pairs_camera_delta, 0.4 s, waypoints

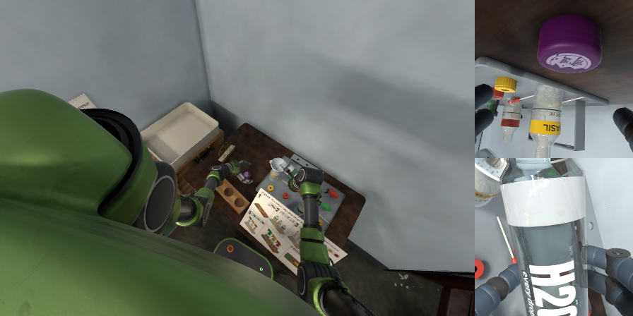R 316 103 918, 34 -9 93, 65 -70 -31, 49, tips 0 -33 145, 12 32 146, -12 32 146. L 75 90 1085, 82 29 49, 0 -85 52, 104, tips 0 61 146, 12 -60 147, -12 -60 147. Base. Camera 1043, 0 -52 -86

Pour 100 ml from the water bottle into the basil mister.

R: position x=+0 y=-1 z=-1 rotation rx=-0.1 ry=+0.1 rz=-0.1 grip=-15 thumb thumb_x=+0 thumb_y=+30 thumb_z=-10 index index_x=+0 index_y=-21 index_z=-6 middle middle_x=+0 middle_y=-23 middle_z=-6 | L: position x=+0 y=+0 z=+0 grip=-1 thumb thumb_x=+0 thumb_y=+0 thumb_z=+0 index index_x=+0 index_y=-1 index_z=+0 middle middle_x=+0 middle_y=+0 middle_z=+0
